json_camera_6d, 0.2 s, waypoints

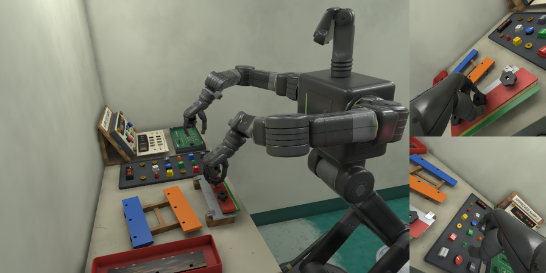R -39 -17 1266, 7 92 38, -97 14 -17, 30, tips 15 16 124, 15 78 125, 6 44 75, -10 40 66, -21 39 59. L 38 149 1065, 7 92 38, 99 -12 10, 16, tips 15 -26 124, 15 -68 125, 6 -45 63, -10 -43 56, -22 -42 51. Base. Camera 637, -7 -92 -38
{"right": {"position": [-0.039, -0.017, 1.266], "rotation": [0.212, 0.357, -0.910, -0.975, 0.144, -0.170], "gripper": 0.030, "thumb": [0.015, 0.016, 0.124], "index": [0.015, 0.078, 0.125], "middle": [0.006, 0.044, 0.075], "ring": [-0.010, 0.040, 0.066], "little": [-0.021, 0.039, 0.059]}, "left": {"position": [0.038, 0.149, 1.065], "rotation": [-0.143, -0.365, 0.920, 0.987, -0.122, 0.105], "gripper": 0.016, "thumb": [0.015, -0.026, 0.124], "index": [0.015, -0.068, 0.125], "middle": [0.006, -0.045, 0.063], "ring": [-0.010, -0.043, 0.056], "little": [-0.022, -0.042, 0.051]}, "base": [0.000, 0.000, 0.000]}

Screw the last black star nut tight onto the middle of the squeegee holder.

{"right": {"position": [-0.039, -0.017, 1.266], "rotation": [0.211, 0.357, -0.910, -0.975, 0.144, -0.170], "gripper": 0.031, "thumb": [0.015, 0.015, 0.124], "index": [0.015, 0.078, 0.125], "middle": [0.006, 0.044, 0.075], "ring": [-0.010, 0.040, 0.066], "little": [-0.021, 0.039, 0.059]}, "left": {"position": [0.038, 0.148, 1.064], "rotation": [0.195, -0.388, 0.901, 0.978, 0.010, -0.207], "gripper": 0.001, "thumb": [0.015, -0.042, 0.120], "index": [0.017, -0.053, 0.121], "middle": [0.006, -0.045, 0.063], "ring": [-0.010, -0.043, 0.056], "little": [-0.022, -0.042, 0.051]}, "base": [0.000, 0.000, 0.000]}
